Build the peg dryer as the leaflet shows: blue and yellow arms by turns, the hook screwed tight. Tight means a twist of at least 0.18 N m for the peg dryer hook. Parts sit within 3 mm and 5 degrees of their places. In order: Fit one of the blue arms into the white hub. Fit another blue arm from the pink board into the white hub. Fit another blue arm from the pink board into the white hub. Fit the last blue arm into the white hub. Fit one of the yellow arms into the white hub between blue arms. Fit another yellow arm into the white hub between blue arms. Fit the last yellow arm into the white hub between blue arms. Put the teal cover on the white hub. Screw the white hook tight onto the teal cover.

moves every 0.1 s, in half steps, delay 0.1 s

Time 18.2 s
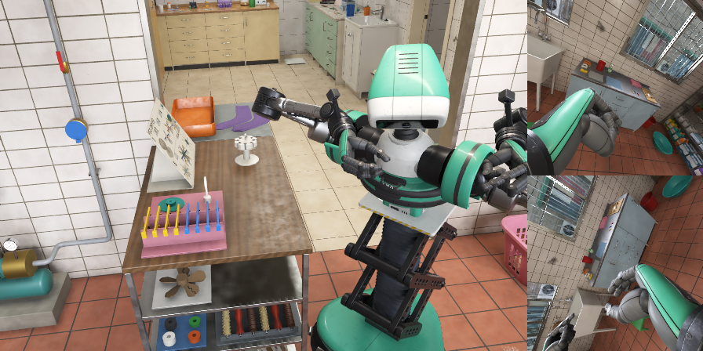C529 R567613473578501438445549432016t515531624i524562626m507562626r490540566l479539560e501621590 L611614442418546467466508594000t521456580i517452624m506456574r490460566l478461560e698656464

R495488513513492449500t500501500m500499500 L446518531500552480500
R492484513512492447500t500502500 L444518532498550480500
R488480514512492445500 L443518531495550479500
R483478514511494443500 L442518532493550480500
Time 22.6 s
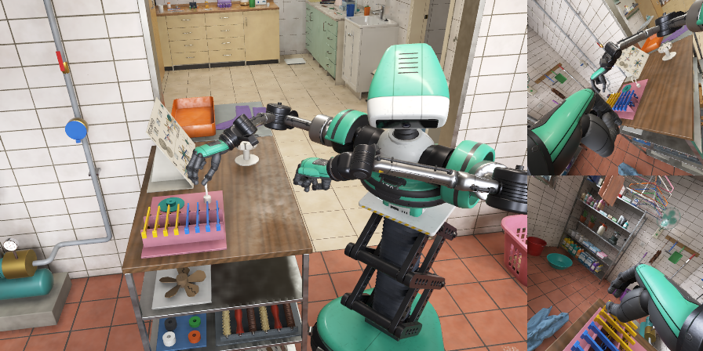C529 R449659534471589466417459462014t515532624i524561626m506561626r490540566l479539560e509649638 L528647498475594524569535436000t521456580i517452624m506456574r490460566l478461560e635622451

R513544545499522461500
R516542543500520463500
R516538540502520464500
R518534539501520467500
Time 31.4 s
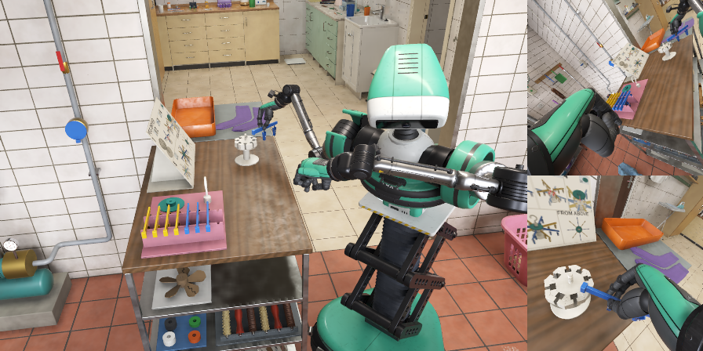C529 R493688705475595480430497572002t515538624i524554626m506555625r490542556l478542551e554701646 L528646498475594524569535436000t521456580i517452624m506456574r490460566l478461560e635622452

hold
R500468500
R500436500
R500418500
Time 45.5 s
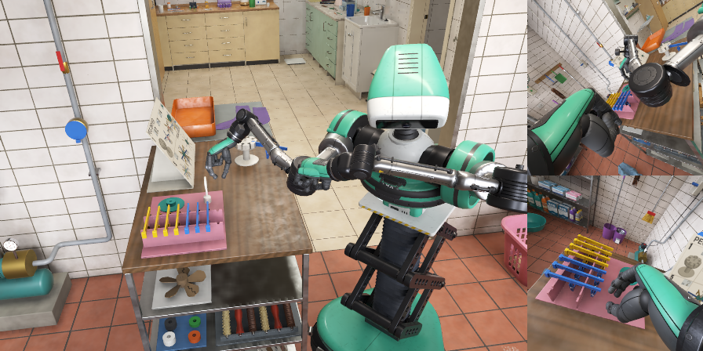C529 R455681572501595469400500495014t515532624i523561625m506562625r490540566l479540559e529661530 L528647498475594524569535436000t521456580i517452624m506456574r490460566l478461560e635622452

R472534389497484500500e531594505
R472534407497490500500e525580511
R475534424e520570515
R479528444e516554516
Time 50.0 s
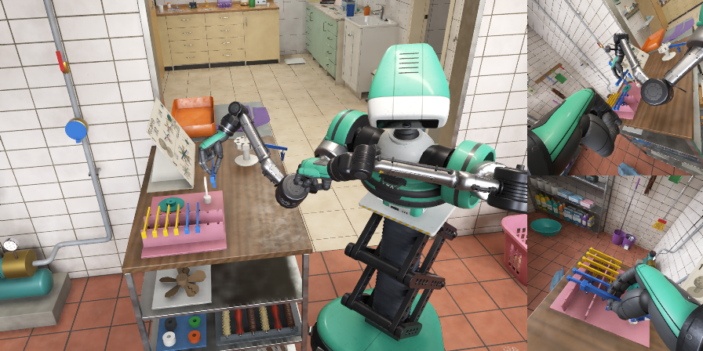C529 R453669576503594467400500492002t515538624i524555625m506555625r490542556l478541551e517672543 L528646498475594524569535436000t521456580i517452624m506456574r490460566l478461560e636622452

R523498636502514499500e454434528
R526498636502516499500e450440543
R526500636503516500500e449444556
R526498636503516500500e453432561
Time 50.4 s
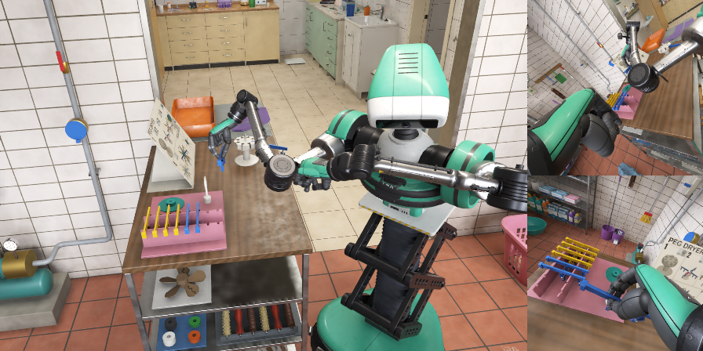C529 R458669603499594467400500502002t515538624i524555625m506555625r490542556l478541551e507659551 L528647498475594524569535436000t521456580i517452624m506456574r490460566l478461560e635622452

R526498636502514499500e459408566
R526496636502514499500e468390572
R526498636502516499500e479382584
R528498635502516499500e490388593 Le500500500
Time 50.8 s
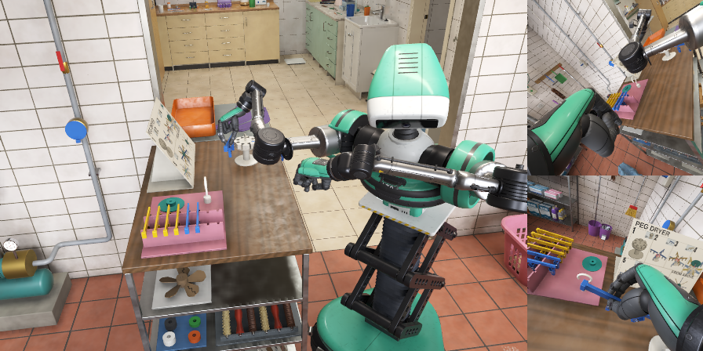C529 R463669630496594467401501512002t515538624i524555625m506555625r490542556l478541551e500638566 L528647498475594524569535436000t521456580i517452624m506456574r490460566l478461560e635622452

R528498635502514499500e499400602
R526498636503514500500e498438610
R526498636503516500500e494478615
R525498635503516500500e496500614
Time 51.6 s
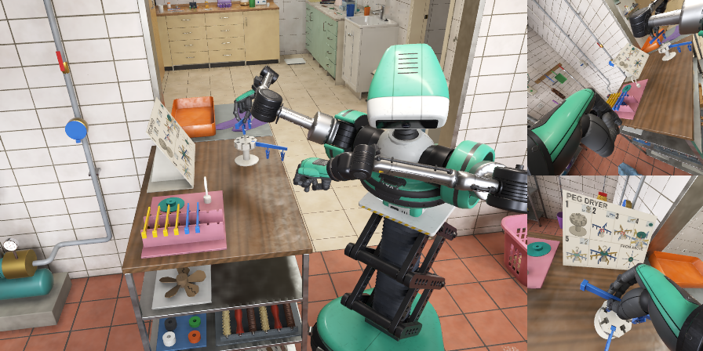C529 R473669683491594468405502531002t515538624i524555625m506554625r490543556l478541551e500628612 L528647498475594524569535436000t521456580i517452624m506456574r490460566l478461560e635622452

R526528605
R525538593501504502500
R523548580
R518554563
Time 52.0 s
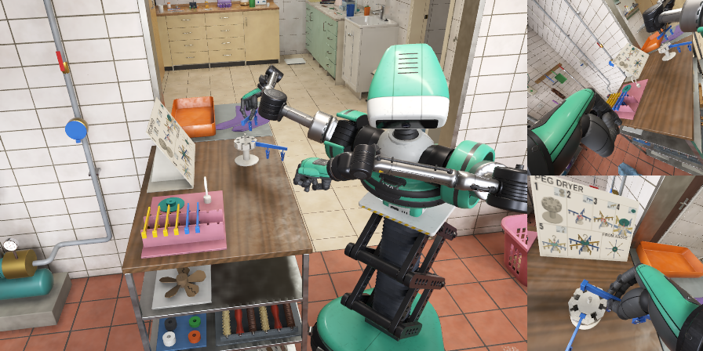C529 R478677702490594468406502533002t515538624i524555625m506554625r490543556l478541551e506635630 L528647498475594524569535436000t521456580i517452624m506456574r490460566l478461560e635622452

R514556547
R508556531
R505552521
R502542513
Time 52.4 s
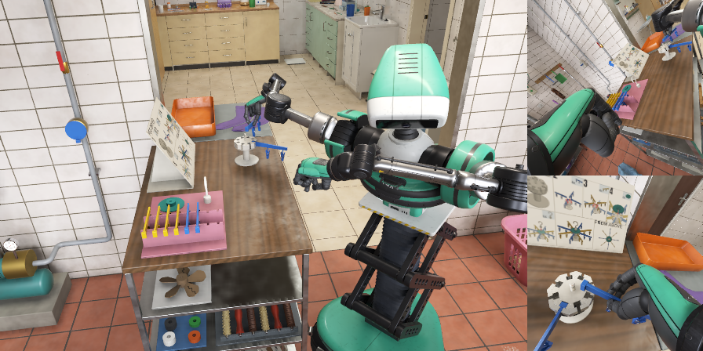C529 R480689710490594468406501534002t515538624i524555625m506554625r490543556l478541551e510641637 L528647498475594524569535436000t521456580i517452624m506456574r490460566l478461560e635622452

R503528508
R502516503
hold
hold
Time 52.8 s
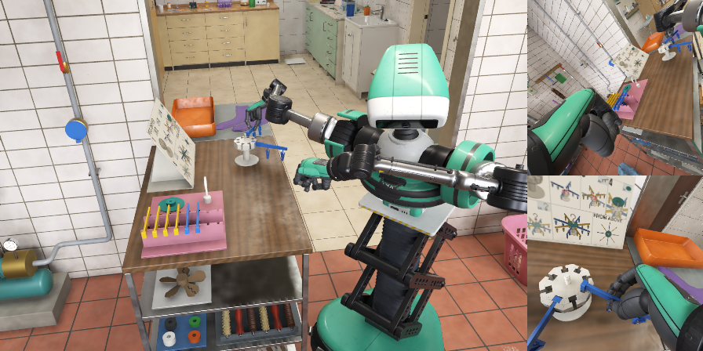C529 R481693711490594468406501534002t515538624i524555625m506554625r490543556l478541551e510643638 L528647498475594524569535436000t521456580i517452624m506456574r490460566l478461560e635622452

hold
hold
R497504502503492505500
R495508503506486508500
R497510502
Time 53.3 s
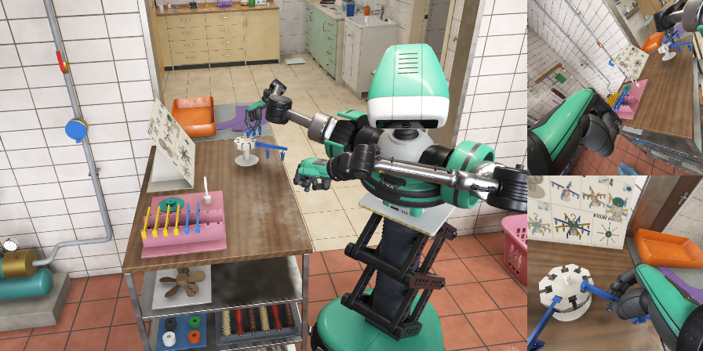C529 R480693711489595470405499531002t515538624i524555625m506554625r490543556l478541551e511643639 L528647498475594524569535436000t521456580i517452624m506456574r490460566l478461560e635622452

R500508500502496503500i498494498m500496498
R500508500
R500506500
R500504500
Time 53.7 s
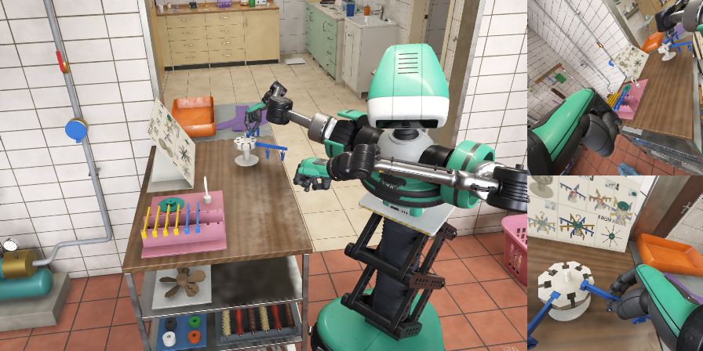C529 R480695711488595471404496528002t515538624i523555626m506554625r490543556l478541551e511644640 L528647498475594524569535436000t521456580i517452624m506456574r490460566l478461560e635622452

hold
hold
hold
R500506500504500499500t502517493i499491496m500492496l500500501
R502514499508500497500t503526489i498487494m499488494
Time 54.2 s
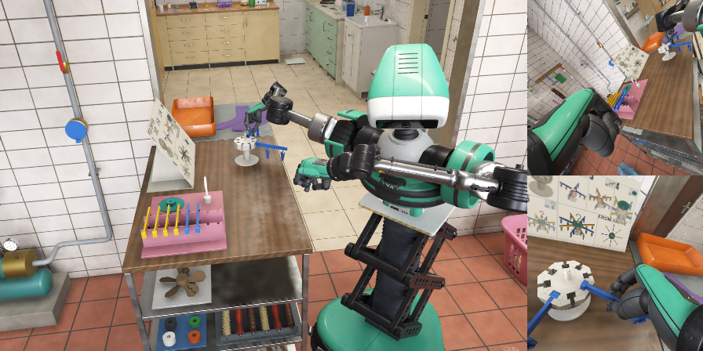C529 R480696711488595471404496528002t515538624i523555626m506554625r490543556l478541551e511644639 L528647498475594524569535436000t521456580i517452624m506456574r490460566l478461560e635622452

R502518499508500497500t503526488
R502518499i497486494m499488494l501500500
R503512500502506499500t503526488
R507504500500512500500m500488493
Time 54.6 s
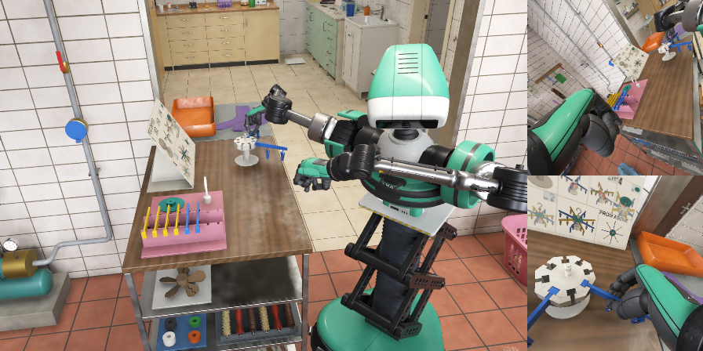C529 R480699711489596475404496528000t515539624i524554625m505554625r490543556l478542551e510643638 L528647498475594524569535436000t521456580i517452624m506456574r490460566l478461560e635622452

R515498497500522500500
R521498492500530500500e485464469
R526498489500538500500
R530498486500544500500
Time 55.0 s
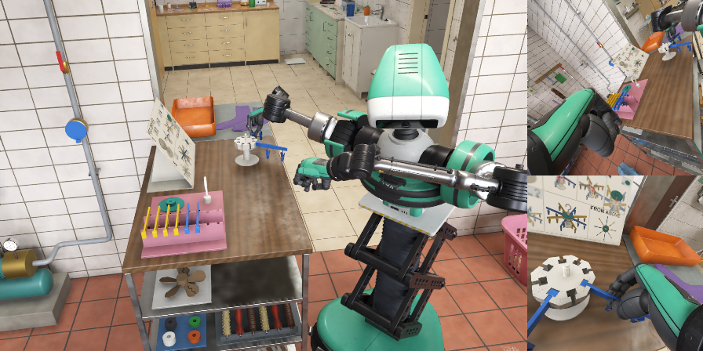C529 R483700710485596477410496544000t515539624i524553625m505554625r490543556l478542551e507636632 L528647498475594524569535436000t521456580i517452624m506456574r490460566l478461560e635622452

R532498482502548499500
R532498479502548499500
R531498475500548500500
R531498471500548500500
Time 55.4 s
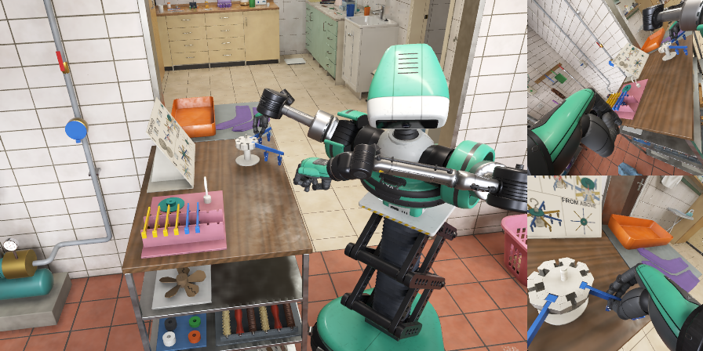C529 R489700707478596484429496571000t514539624i524553625m505555625r490543556l478542551e503629621 L528647498475594524569535436000t521456580i517452624m506456574r490460566l478461560e635622452

R530498466500548500500
R526498464500548500500
R522500462500548500500
R518498463500548500500
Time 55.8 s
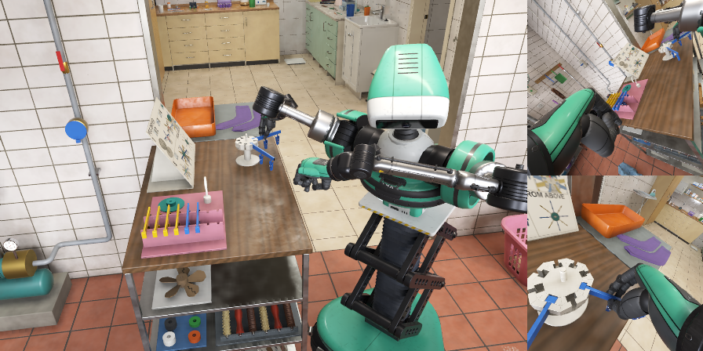C529 R495700700473596492457496590000t514539624i524553625m505555625r490543556l478542551e501624607 L528647498475594524569535436000t521456580i517452624m506456574r490460566l478461560e635622452

R514498461500548500500e502472427
R511498460500548500500e505476428
R507500458499548498500e509476427
R504500458499548498500i496487494m500486493e515472432
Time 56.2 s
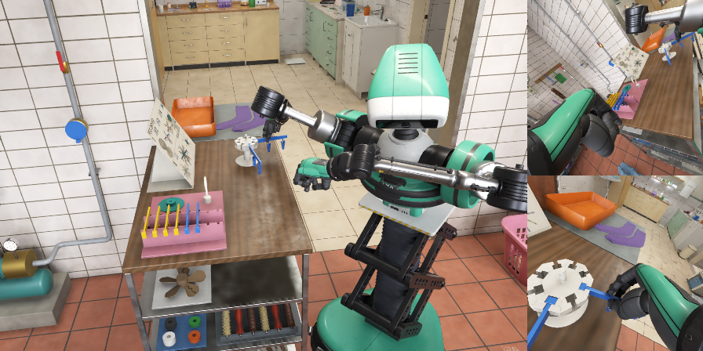C529 R497700692472596501490496599000t514539624i524553625m505555625r490543556l478542551e501619592 L528646498475594524569535436000t521456580i517452624m506456574r490460566l478461560e635622452

R497500455497548500500
R496500456498548501500
R493498463500542500500
R489496471501534502500t504520492i497490495m500489494
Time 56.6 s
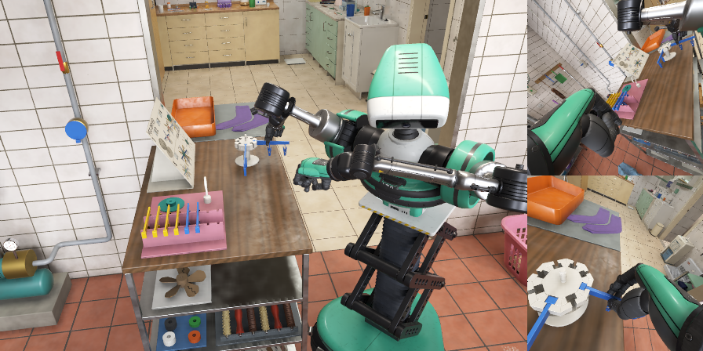C529 R498700684474596510523497597000t514539624i524553625m506555625r490543556l478542551e506612581 L528647498475594524569535436000t521456580i517452624m506456574r490460566l478461560e635622452

R489498478500526500500t501507498i499497499m500496498
R492500486499518498500t500499500i500501500m500501500
R497500492499510498500t500499500i501501500
Rt500498500i500502500m499502500
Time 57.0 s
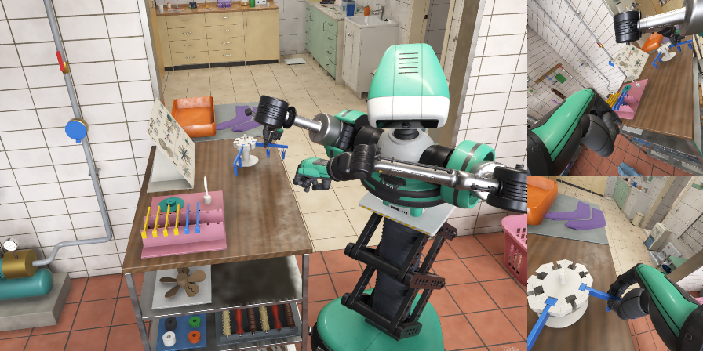C529 R496699680477596514539496592003t514537624i523554625m506556625r490543556l478542551e503623572 L528647498475594524569535436000t521456580i517452624m506456574r490460566l478461560e635622452

Rt500498500i500502500m499502500
Rt500496500i500504500m499504500
Rt500497500
hold
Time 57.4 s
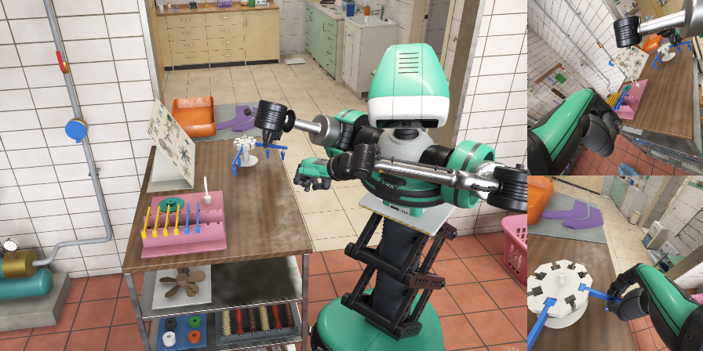C529 R496699680477596514540496592010t514534624i523557625m505560626r490543556l478542551e503623572 L528646498475594524569535436000t521456580i517452624m506456574r490460566l478461560e636622452

Ri500502500r500500501l500500501
Rt501500500i500502500m501500500r500498503
Rr500499503l501498505
R500494500r500498506l500499503
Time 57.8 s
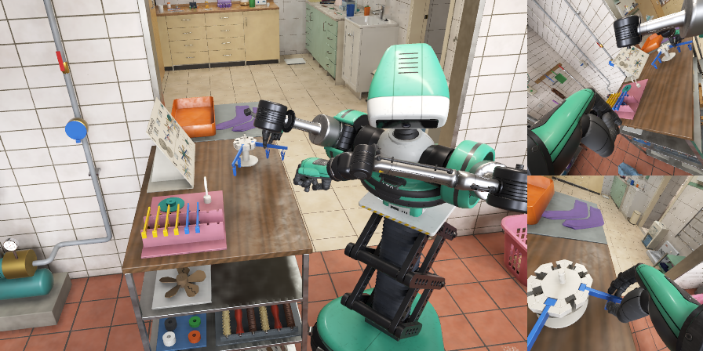C529 R496699680477596514539496592013t514533624i524560625m506561626r490542559l478541553e503623572 L528647498475594524569535436000t521456580i517452624m506456574r490460566l478461560e635622452

R500484500t501499500r500500504l501497504
R500466500r500500504l501498503e507490490
R499448498r500500502
R495436493500494500500i500501500r500500502
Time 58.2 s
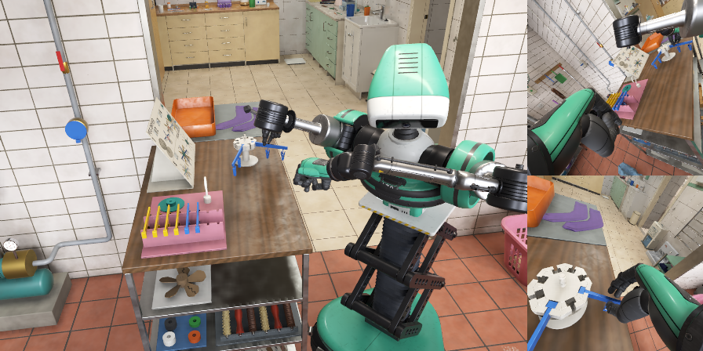C529 R496693680477596514539496592014t515532624i524561625m506561626r490541564l479538558e504622570 L528646498475594524569535436000t521456580i517452624m506456574r490460566l478461560e635622452

R490434485500486500500r500500502l500501501
R481442474500474503500r500500502
R473456463500460503500r500499501l500501501
R466470453498450501500r500499501l500500501e570406499
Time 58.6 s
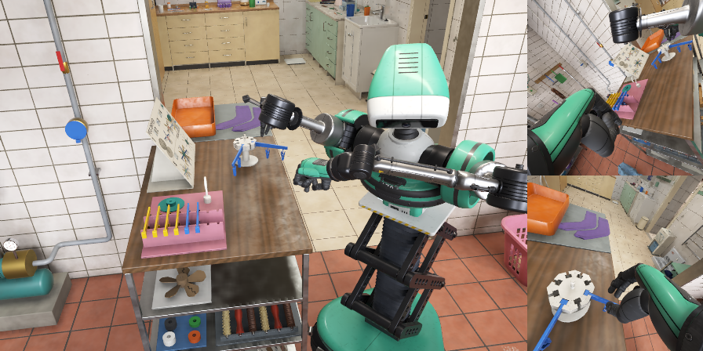C529 R492682675473596510523497597014t515532624i524562625m506561626r490541566l479539559e511613565 L528647498475594524569535436000t521456580i517452624m506456574r490460566l478461560e635622452

R462480446498444501500l500500501e584398514
R456486443498442501500e582410522
R456488443498440501500e559444514
R454486442498440501500e528480497
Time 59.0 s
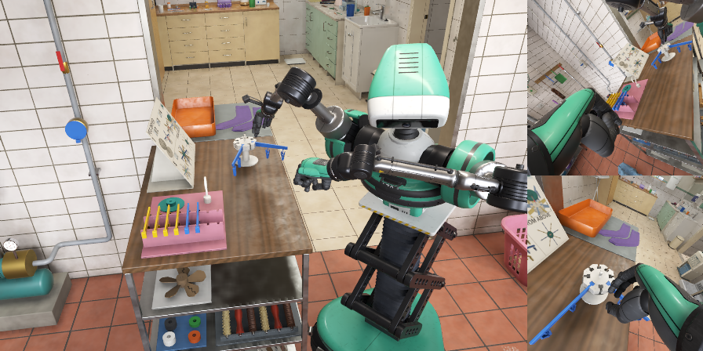C529 R484678663471596497483498599014t515532624i524562625m506561626r490540566l478539560e526596568 L528646498475594524569535436000t521456580i517452624m506456574r490460566l478461560e635622452

R452486441498438501500e501508484
R451486442498438501500e491514484
R451486442498438501500e485518489
R452486441498438501500e491504501
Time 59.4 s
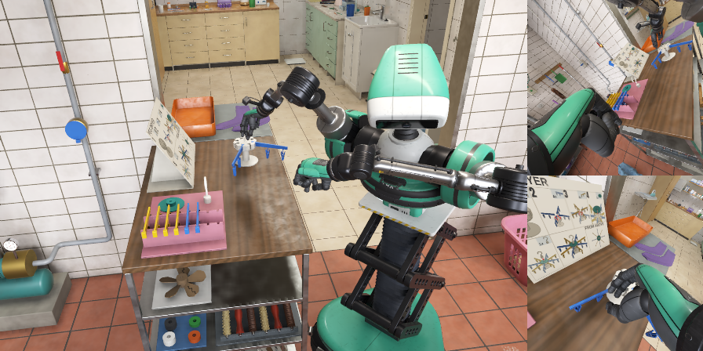C529 R474676650475596485444498583014t515532624i524562625m506561626r490540566l478539560e525598565 L528647498475594524569535436000t521456580i517452624m506456574r490460566l478461560e635622452

R454488439497438502500
R454492432496442501500
R456496421497446500500
R457504403497452500500e516494491
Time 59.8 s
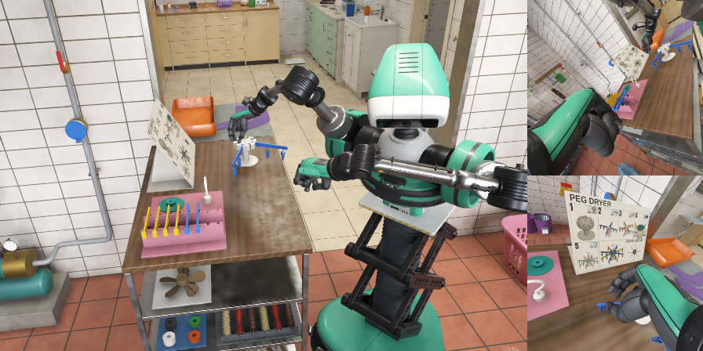C529 R465674636482595475416499554014t515532624i524562625m506561626r490540566l478539560e526597567 L528646499475594524569535436000t521456580i517452624m506456574r490460566l478461560e636622452

R461510388497458500500e523498476
R463514376497462500500e528498470
R464518371497464500500e540480491
R464520368497466500500e549458524
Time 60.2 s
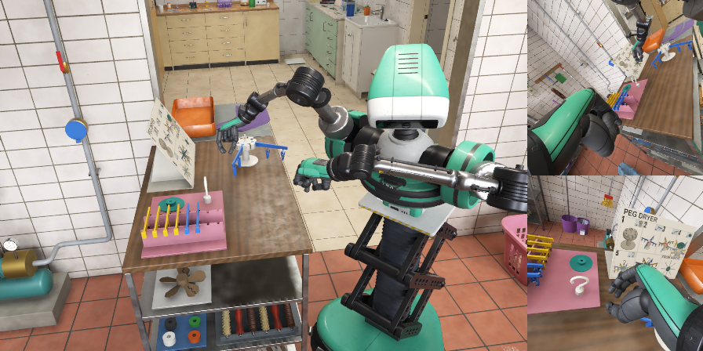C529 R458677611491595470404500528014t515532624i524562625m506561626r490540566l478539560e532595562 L528647498475594524569535436000t521456580i517452624m506456574r490460566l478461560e635622452

R464520368498468501500e541458537
R466518367498468501500e523476525
R465520365497466500500e504494512
R463522366499468498500e488510494
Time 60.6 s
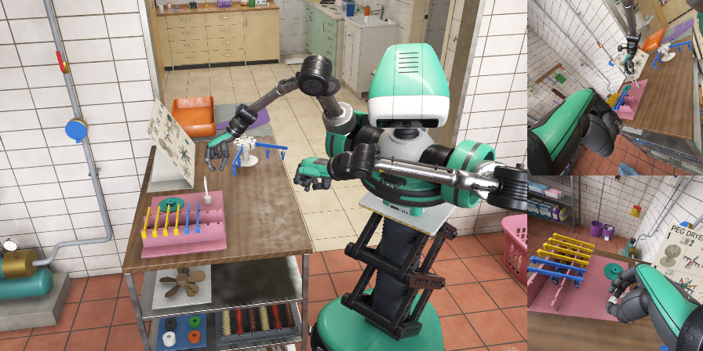C529 R451681584498595467400500505014t515532624i524562625m506561626r490540566l478539560e537590567 L528647499475594524569535436000t521456580i517452624m506456574r490460566l478461560e635622452

R462524372500472500500e480520480
R463528384498478501500
R464532395498484501500
R468534410497492500500
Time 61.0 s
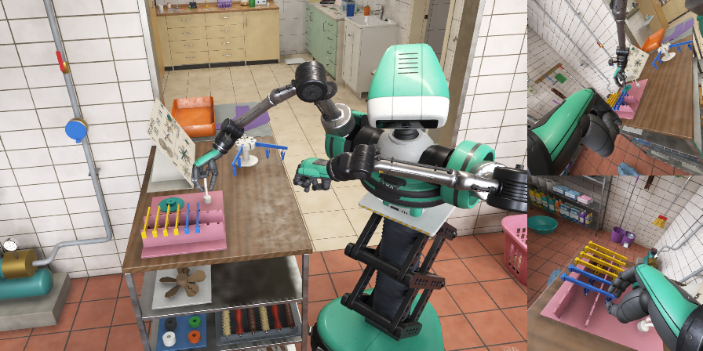C529 R444686560504595468401500488014t515532624i524562625m506561626r490540566l478539560e533595562 L528647498475594524569535436000t521456580i517452624m506456574r490460566l478461560e635622452

R472534427e475530476
R477528447498500501500e481522484
R483520466e487516489
R492512481
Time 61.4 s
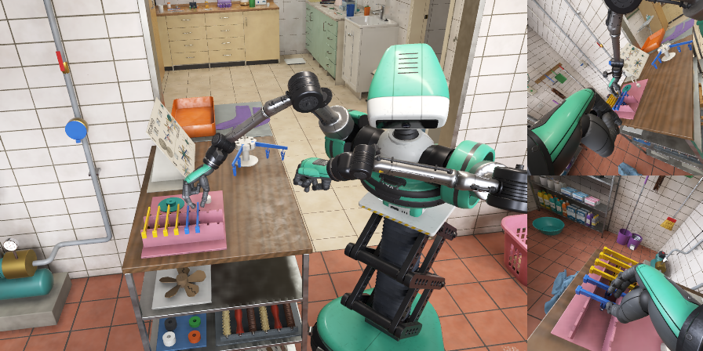C529 R439692547504594467401500487014t515532624i524562625m506561626r490540566l478539560e529600557 L528647498475594524569535436000t521456580i517452624m506456574r490460566l478461560e636622452

R497504492
R499500498500500500500
hold
R501500502
